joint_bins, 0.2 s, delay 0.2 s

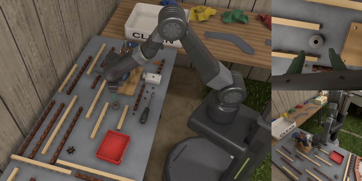R joints -35 49 80 0 50 -3, 543 254 103, 1 0 -100, 62 -79 0, 53. Torso joints 439. Base. Camera -104 866 1115, 43 -52 -74, -77 -64 0

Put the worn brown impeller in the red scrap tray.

138 115 119 128 151 161 122 128 128 128 128
